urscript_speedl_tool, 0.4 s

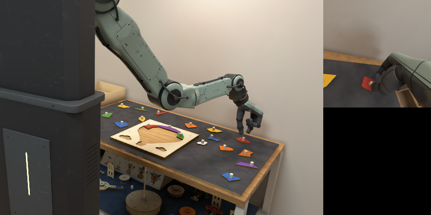R 415 513 1282, 0 100 0, 92 0 39, 8, tips 19 37 149, 21 75 150, 8 53 89, -13 48 79. Base. Camera 579, 2 32 95, 100 -8 0

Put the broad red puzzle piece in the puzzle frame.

speedl(in_tool([-0.001, 0.001, 0.057, 0.00, 0.00, 0.00]), a=5)
rq_move(236)
set_thumb([0.000, 0.000, 0.000])
set_index([0.000, 0.000, 0.000])
set_middle([0.000, 0.000, 0.000])
set_ring([0.000, 0.000, 0.000])
set_base([0.000, 0.000, 0.000])
